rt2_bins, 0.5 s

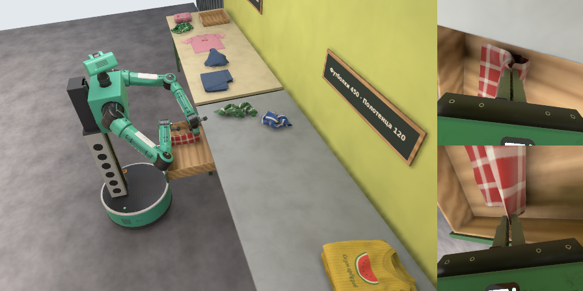R 365 -50 768, -2 38 -92, 0 -92 -38, 6. L 586 -53 770, 10 38 -92, 5 -93 -37, 2. Base. Camera 423 -1884 2297, 13 73 -68, 97 -23 -6

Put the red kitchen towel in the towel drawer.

0 128 102 97 128 128 128 238 128 102 96 129 129 128 255 128 128 128
